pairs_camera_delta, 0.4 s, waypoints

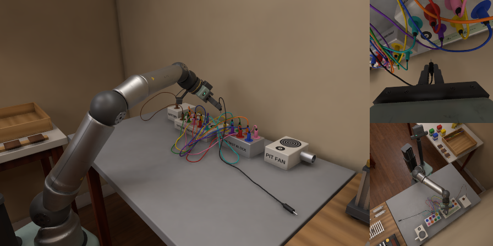R 138 -74 1077, 73 55 41, -25 -35 91, 12. Base. Camera 469, -3 -93 -37

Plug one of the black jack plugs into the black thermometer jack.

position x=+2 y=+39 z=+16 rotation rx=-1.8 ry=-2.4 rz=+7.4 grip=-12 | base forward=+0 left=+0 turn_left=+0.0
